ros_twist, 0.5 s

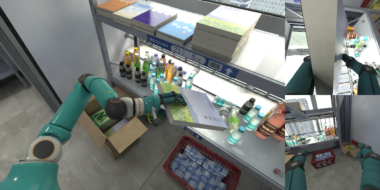R 331 -386 767, 91 41 -7, 40 -91 -8, 126, tips 0 -75 146, 12 74 147, -12 74 147. L 628 240 1041, 99 -3 -16, -16 1 -99, 19, tips 0 31 145, 12 -5 146, -12 -5 146. Base. Camera 413 -69 1477, 15 65 -74, 97 -25 -2

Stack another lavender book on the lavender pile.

right_twist: {linear: {x: 0.000, y: 0.000, z: 0.000}, angular: {x: 0.00, y: 0.00, z: 0.00}}
right_gripper: {position: 0.126}
right_thumb: {thumb_x: 0.000, thumb_y: 0.000, thumb_z: 0.000}
right_index: {index_x: 0.000, index_y: 0.000, index_z: 0.000}
right_middle: {middle_x: 0.000, middle_y: 0.000, middle_z: 0.000}
left_twist: {linear: {x: 0.014, y: 0.050, z: 0.218}, angular: {x: 0.03, y: -0.30, z: 0.56}}
left_gripper: {position: 0.004}
left_thumb: {thumb_x: 0.000, thumb_y: 0.000, thumb_z: 0.002}
left_index: {index_x: 0.000, index_y: 0.000, index_z: 0.000}
left_middle: {middle_x: 0.000, middle_y: 0.000, middle_z: 0.000}
cmd_vel: {linear: {x: 0.000, y: 0.000}, angular: {z: 0.000}}
